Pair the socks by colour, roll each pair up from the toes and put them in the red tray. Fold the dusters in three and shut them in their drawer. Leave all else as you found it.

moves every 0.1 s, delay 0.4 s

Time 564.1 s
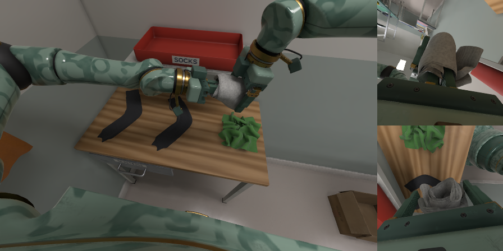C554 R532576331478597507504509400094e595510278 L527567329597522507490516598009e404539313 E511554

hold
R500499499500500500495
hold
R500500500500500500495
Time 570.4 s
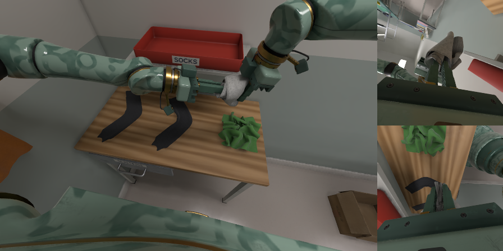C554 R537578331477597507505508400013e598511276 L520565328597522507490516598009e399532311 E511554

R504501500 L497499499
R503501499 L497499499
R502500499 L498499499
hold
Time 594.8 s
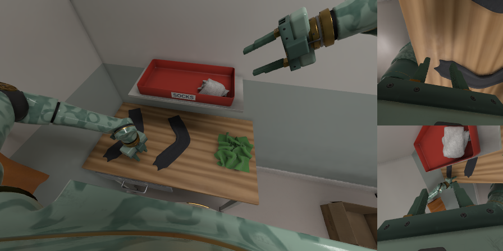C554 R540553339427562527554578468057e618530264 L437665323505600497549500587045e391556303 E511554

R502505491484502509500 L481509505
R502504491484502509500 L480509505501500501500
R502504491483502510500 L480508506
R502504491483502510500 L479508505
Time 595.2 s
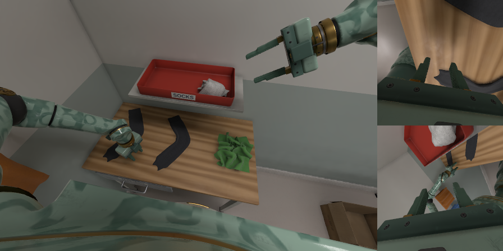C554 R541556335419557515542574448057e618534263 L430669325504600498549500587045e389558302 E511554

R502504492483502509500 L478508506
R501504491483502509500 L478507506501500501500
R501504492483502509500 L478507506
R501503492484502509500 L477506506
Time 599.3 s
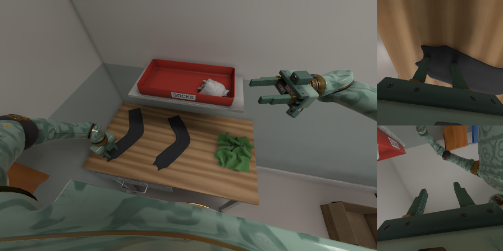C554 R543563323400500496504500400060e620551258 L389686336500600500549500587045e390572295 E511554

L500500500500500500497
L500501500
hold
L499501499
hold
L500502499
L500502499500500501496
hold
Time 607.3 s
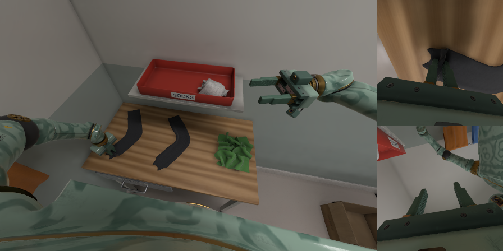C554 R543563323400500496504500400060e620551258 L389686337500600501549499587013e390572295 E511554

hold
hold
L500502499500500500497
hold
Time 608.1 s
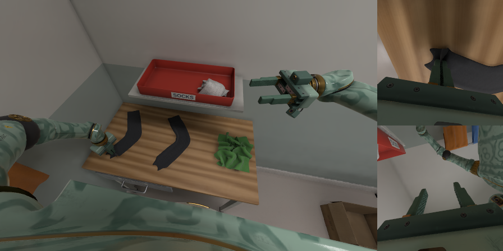C554 R543563323400500496504500400060e620551258 L389686337500600500549500587003e390572295 E511554

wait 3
L501499499500500500500
L502496500501500500500
L503493501502500499500
L503491501
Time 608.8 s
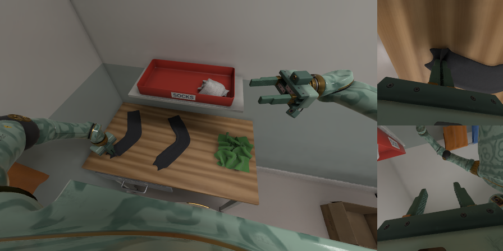C554 R543563323400500496504500400060e620551258 L389686337500600501549500587004e390572295 E511554

L504489502502500498500
L505487503503499498500
L506486503503500498500
L507485504503500498500
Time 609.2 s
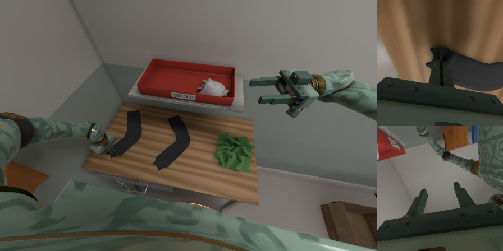C554 R543563323400500495505500400060e620551258 L390684337500600502550498587004e388569294 E511554

L509484504503500498500
L510483505504500498500
L512482505504500497500
L513482505504500497500
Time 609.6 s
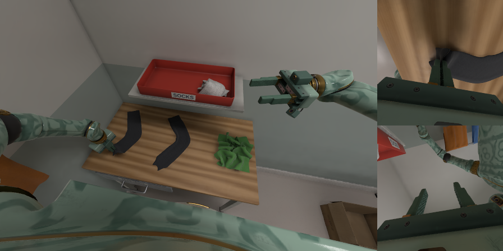C554 R543563323400500495505500400060e620551258 L393678339503600507549493587004e384564294 E511554

L515480507504500497500
L518479508504500497500
L520478508505500497500
L522478508505500498500
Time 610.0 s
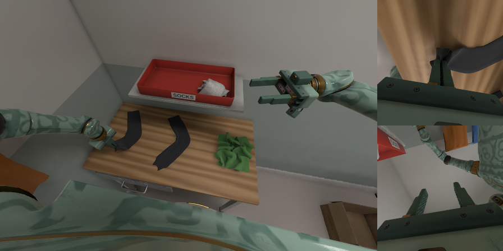C554 R543563323400500495505500400060e620551258 L397670341506599512549486586004e380558292 E511554

L523479508505500498500
L524480508504500497500
L524482508504500497500
L525484507505500497500
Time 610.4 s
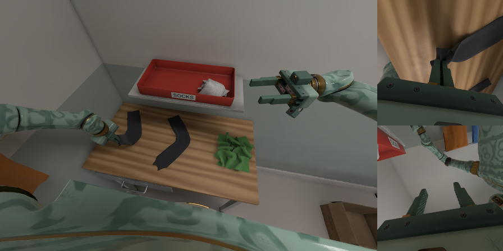C554 R543563323400500495505500400060e620551258 L406661344510598519548478585004e377554291 E511554

L525487505505500497500
L525490503504500497500e502498503
L525493501503500498500e505498507
L525496500e507502508
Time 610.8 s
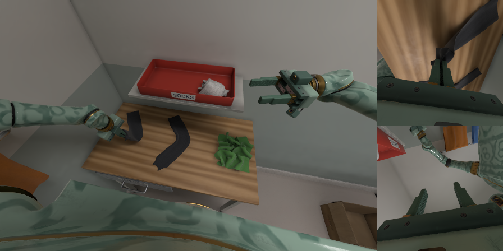C554 R543563323400500495505500400060e620551258 L416654347514596525547471583004e377551291 E511554

L526497499e508504508
L527497498e509504509
L528497498501500500500e510503510
L528498497
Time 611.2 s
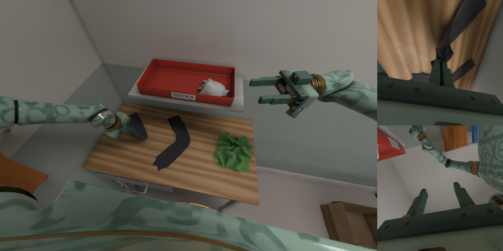C554 R543563323400500495505500400060e620551258 L427650348516594529546466582004e379551294 E511554

L529498497
L530498497
L530497496
L530498495
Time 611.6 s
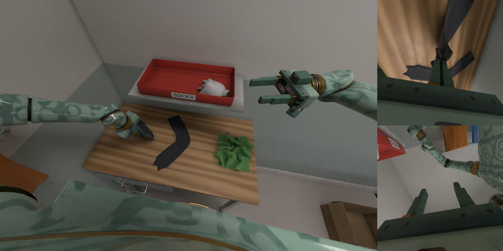C554 R543563323400500495505500400060e620551258 L438650347516594530546466582004e383553298 E511554

L530499495
L530499496e518504512
L529499495e518503512
L529499495
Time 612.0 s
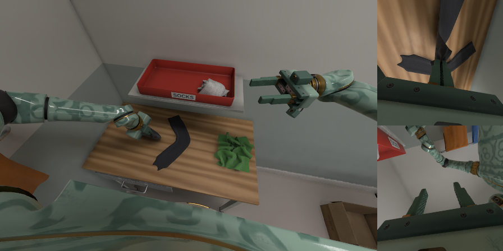C554 R543563323400500496504500400060e620551258 L451649345516594530546466582004e389556302 E511554

L529499494500501500500
L530499493
L532501492500502500500
L534503492e526507510
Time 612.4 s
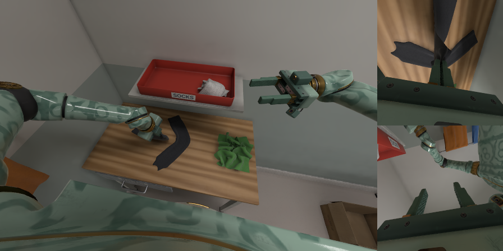C554 R543563323400500495505500400060e620551258 L463649343516594530546466582004e397558307 E511554

L536503492500502499500e528507510
L536503492501502499500e529507509
L532505491501502500500e527509506
L529505492500502500500
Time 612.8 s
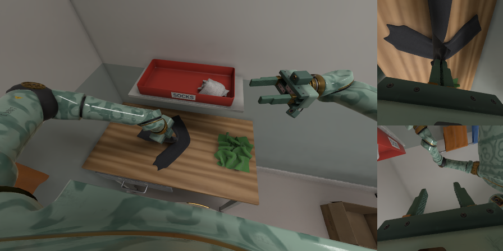C554 R543563323400500496504500400060e620551258 L477649340517594529548466581004e407562311 E511554

L523506493500502500500
L516507494500502500500
L506508494499502501500
L498510494497501501500
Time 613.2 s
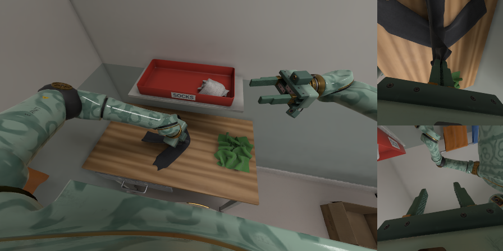C554 R543563323400500495505500400060e620551258 L491651337518594529550466580004e418565314 E511554

L488515493495500502500
L481518492495500503500
L477520491495501504500
L474522491494500504500
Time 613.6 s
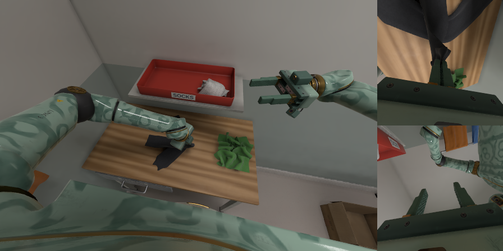C554 R543563323400500496504500400060e620551258 L494655334517595527552468579004e422568313 E511554

L474522491494500504500e492504496
L475520492495500503500e494503497
L478517493495500503500e495503497
L480515494495500503500e496504496
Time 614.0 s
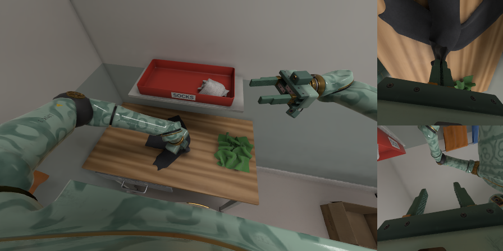C554 R543563323400500496504500400060e620551258 L485664331512597519554478581004e419571311 E511554

L482513494495500503500
L483512495495500503500
L485511496496500503500
L486510496496500503500
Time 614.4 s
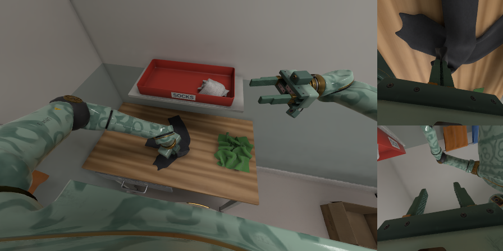C554 R543563323400500496504500400060e620551258 L476672328508599511554486583004e417572310 E511554

L487509497497500503500
L488508497497500502500
L490506498497500502500
L491505498
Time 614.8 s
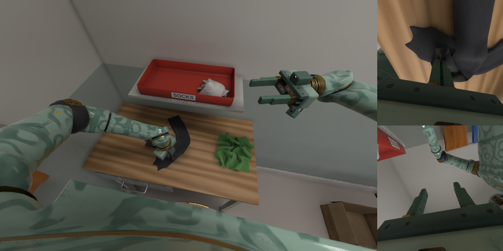C554 R543563323400500496504500400060e620551258 L469677327503600505555494583004e416574308 E511554

L493504498498500501500
L494504498498500501500
hold
hold
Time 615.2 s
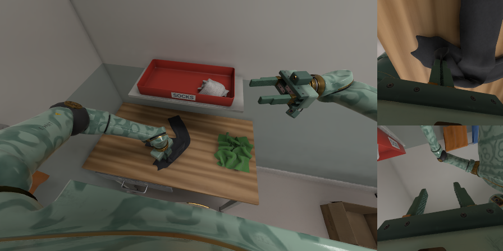C554 R543563323400500496504500400060e620551258 L465680326501600501555498584004e415575308 E511554

hold
hold
L499499499
L498500497
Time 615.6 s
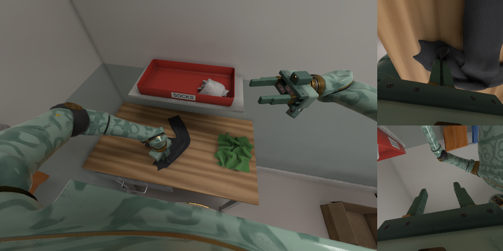C554 R543563323400500496504500400060e620551258 L463681325500600500555500584004e415575307 E511554

L496500495
L496501495
L497502496
L498504498
L499504500
L501504502
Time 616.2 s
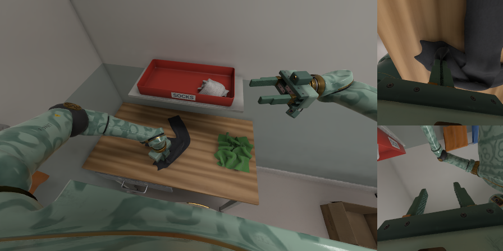C554 R543563323400500496504500400060e620551258 L462681324500600500555500584004e414575307 E511554

L502504502
L502505503
L502505502
L502504502501500500500
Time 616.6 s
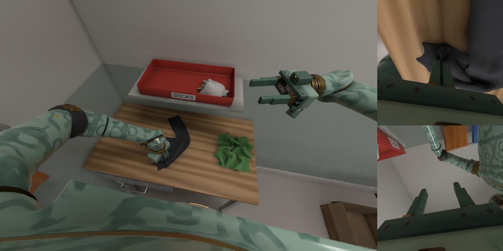C554 R543563323400500496504500400060e620551258 L461683324500600500555500584004e415576306 E511554

L501504502
L500504501
L500505500
L500499500
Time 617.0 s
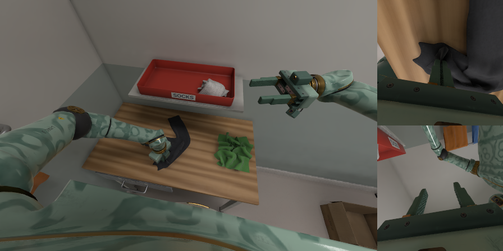C554 R543563323400500496504500400060e620551258 L462685325500600500555500584004e416578306 E511554

hold
hold
hold
hold
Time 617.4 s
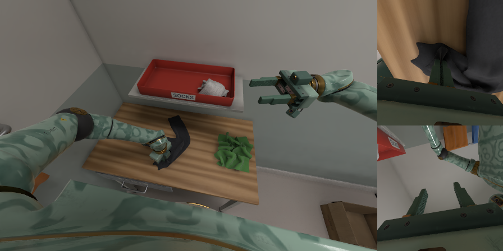C554 R543563323400500496504500400060e620551258 L463686326500600500555500584004e417578306 E511554

hold
L500501499500500500510
L500501499500500500508
hold
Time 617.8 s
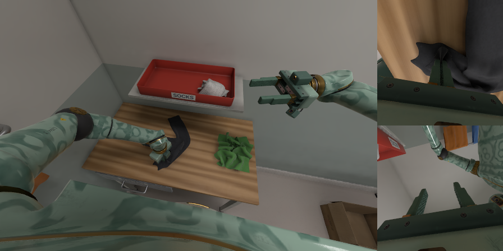C554 R543563323400500496504500400060e620551258 L463685326500600500555500584004e417578306 E511554

hold
L500500500500500500508
hold
hold
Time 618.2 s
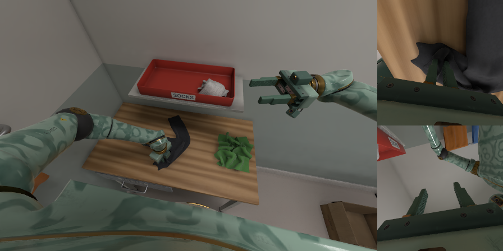C554 R543563323400500496504500400060e620551258 L463686325500600501555500584012e417578306 E511554

L500501499
L500501499500500500508
hold
L500500500500500500508
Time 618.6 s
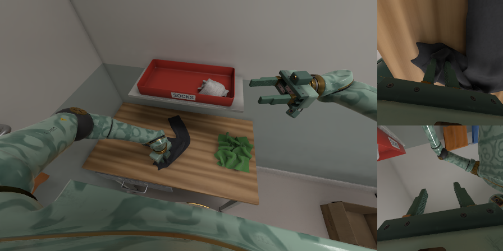C554 R543563323400500496504500400060e620551258 L463686326500600501555500584020e417578306 E511554

hold
L500501500500500500506
hold
L500500500500500500503
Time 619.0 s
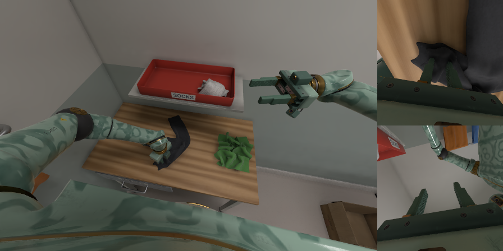C554 R543563323400500496504500400060e620551258 L463686325500600501555500584035e417578306 E511554

hold
L499501500
hold
hold
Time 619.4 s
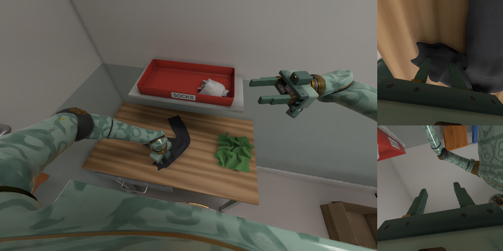C554 R543563323400500496504500400060e620551258 L463686325500600501555500584044e417578306 E511554

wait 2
L500501500501500499500
L500502500502500498500
L499502500502500498500
L499501500502500499497
L499502500
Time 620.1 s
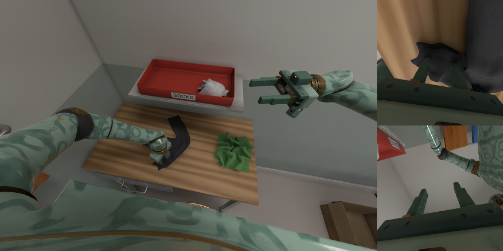C554 R543563323400500496504500400060e620551258 L463686325500600501555499584044e417578306 E511554

L500502500501500500497
L500502500
L500502500501500499497
hold
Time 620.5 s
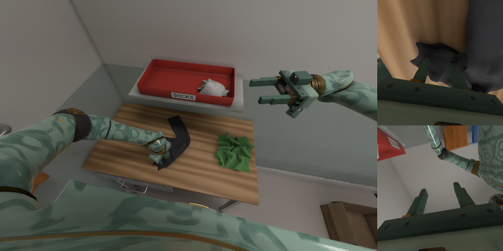C554 R543563323400500496504500400060e620551258 L463686326502600503555496584041e415579305 E511554

L500502500501500499497
hold
L500502500502500499497
hold
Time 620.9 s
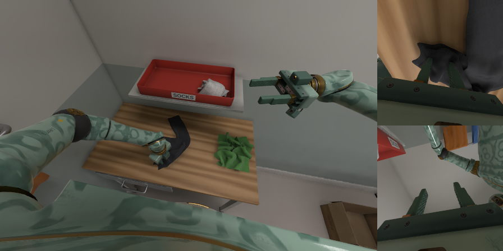C554 R543563323400500496504500400060e620551258 L463686325502600504555495584035e415579305 E511554

L500502501502500499497
hold
L500502501501501499497
L500502501502501499500
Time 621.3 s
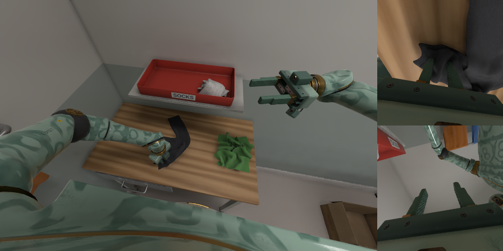C554 R543563323400500496504500400060e620551258 L463686325503600505555494584030e414579305 E511554

L500502501502500499497
hold
L500502501501500499497
hold
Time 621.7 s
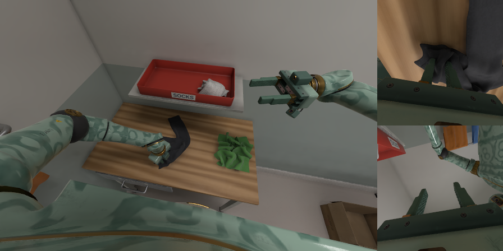C554 R543563323400500496504500400060e620551258 L463686325504600506555493583025e414579305 E511554

L500502501500500500497
hold
L500501501501500500497
hold
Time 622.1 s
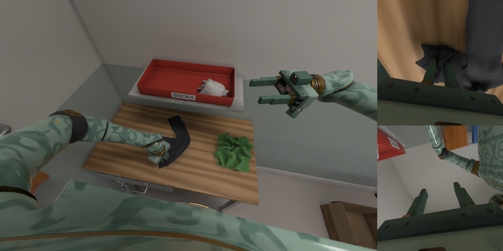C554 R543563323400500496504500400060e620551258 L463686325505600507555491583019e413579304 E511554

L500502500500500500497
hold
L500502500500500500497
hold
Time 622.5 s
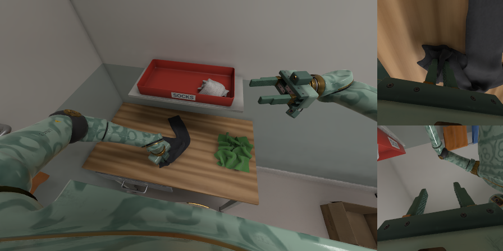C554 R543563323400500496504500400060e620551258 L463686325504600507555491583014e413579304 E511554

L500502500501500499497
hold
L499501500500500500500
hold
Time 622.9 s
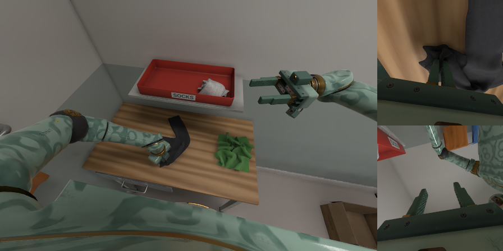C554 R543563323400500496504500400060e620551258 L463686325504600507555492583007e413579304 E511554

L500502501
hold
L500502500501500500509
L500502500501500500490
